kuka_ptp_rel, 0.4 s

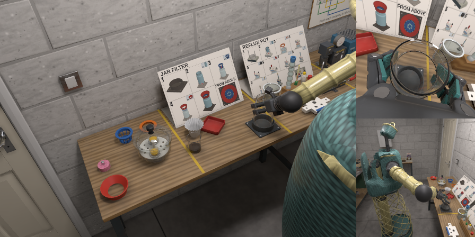R joints 109 77 35 132 11 65 109, 617 -454 124, 71 -29 -64, -38 -93 0, 94. Torso joints 814. Base. Camera -19 521 1043, 61 -45 -65, -66 -75 -10

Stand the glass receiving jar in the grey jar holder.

PTP_REL {A1 -0.11, A2 0.04, A3 -0.03, A4 0.07, A5 -0.39, A6 0.11, A7 0.20}
GRIP(112.0)
